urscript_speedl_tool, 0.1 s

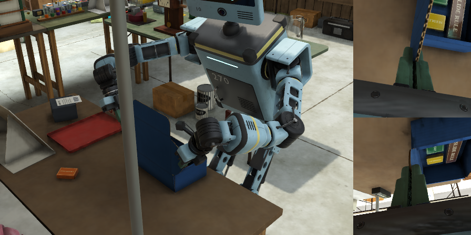R -218 795 1401, 35 82 -45, 77 2 64, 2. L 4 799 1137, -37 82 43, 78 3 63, 2. Base. Camera 956, -1 48 88, 100 2 0

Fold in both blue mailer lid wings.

speedl(in_tool([-0.001, 0.022, 0.000, 0.16, 0.01, 0.23]), a=5) # right
rq_move(255) # right
speedl(in_tool([0.001, 0.026, 0.002, 0.20, -0.01, -0.30]), a=5) # left
rq_move(254) # left
set_base([0.000, 0.000, 0.00])
